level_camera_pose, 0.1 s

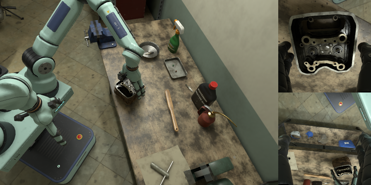R -268 747 275, 16 99 6, -36 0 93, 152, tips 0 -92 177, 15 90 179, -15 90 179. L 28 916 571, 0 100 0, -71 0 70, 152, tips 0 91 177, 15 -89 178, -15 -89 178. Camera 988, 8 86 50, 100 -9 0
R433687319516599506464500593152t500500500i500500500m500500500 L507729393500600500429500570152t500500500i500500500m500500500

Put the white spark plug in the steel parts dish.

L507729393500600500429500570144t500493500i500507500m500507500
